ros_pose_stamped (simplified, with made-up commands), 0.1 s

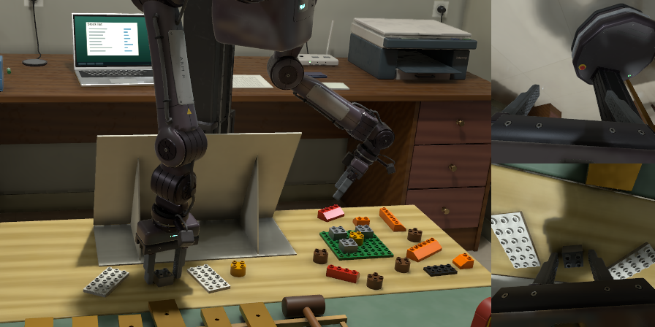R 58 -550 759, -13 11 -99, -62 -78 0, 49. L 184 349 643, -46 -19 -87, 21 -97 10, 110. Base. Camera 642 -1711 1472, -33 88 -34, 93 37 6
right_pose: {position: {x: 0.0576, y: -0.5503, z: 0.7594}, orientation: {x: -0.941, y: 0.328, z: 0.079, w: 0.030}}
right_gripper: {position: 0.0493}
left_pose: {position: {x: 0.1845, y: 0.3489, z: 0.6433}, orientation: {x: 0.962, y: 0.087, z: -0.247, w: 0.076}}
left_gripper: {position: 0.1100}
base: {forward: 0.0000, left: 0.0000, turn_left: 0.000}

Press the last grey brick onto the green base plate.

right_pose: {position: {x: 0.0577, y: -0.5503, z: 0.7594}, orientation: {x: -0.941, y: 0.328, z: 0.080, w: 0.030}}
right_gripper: {position: 0.0093}
left_pose: {position: {x: 0.1845, y: 0.3489, z: 0.6433}, orientation: {x: 0.962, y: 0.087, z: -0.247, w: 0.077}}
base: {forward: -0.0001, left: 0.0001, turn_left: 0.000}
